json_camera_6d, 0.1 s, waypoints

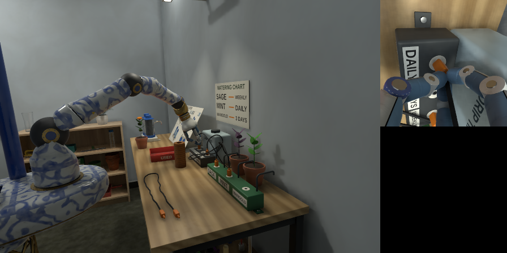R 43 90 1188, 44 88 17, 89 -41 -20, 0, tips 0 -4 144, 10 7 147, -7 5 147. Base. Camera 384, -5 -98 -17
{"arm": {"position": [0.043, 0.090, 1.188], "rotation": [0.108, -0.243, 0.964, 0.891, -0.407, -0.202], "gripper": 0.000, "thumb": [0.000, -0.004, 0.144], "index": [0.010, 0.007, 0.147], "middle": [-0.007, 0.005, 0.147]}, "base": [0.000, 0.000, 0.000]}

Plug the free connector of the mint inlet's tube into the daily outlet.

{"arm": {"position": [0.046, 0.093, 1.189], "rotation": [0.109, -0.234, 0.966, 0.898, -0.395, -0.196], "gripper": 0.000, "thumb": [0.000, -0.002, 0.144], "index": [-0.002, -0.001, 0.143], "middle": [0.002, -0.001, 0.143]}, "base": [0.001, 0.000, 0.000]}
